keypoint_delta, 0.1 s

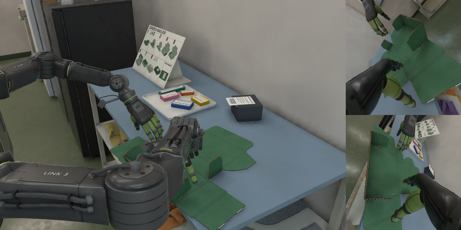R 35 576 720, 24 97 1, -10 2 99, 96, tips 15 -12 123, 21 102 125, 4 106 125, -13 107 122, -28 104 102. L -128 629 1002, 18 97 16, -64 -1 77, 96, tips 15 12 123, 21 -106 124, 4 -107 125, -13 -107 121, -28 -104 102. Base. Camera 1437, -2 48 88, 100 3 0

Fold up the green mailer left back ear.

R503534484491500495509500496t501500500i500504499m500501500r500500500l500500499 L495518500498501499499501499t500500500i500501500m500500500r500501500l500500500 B500500500
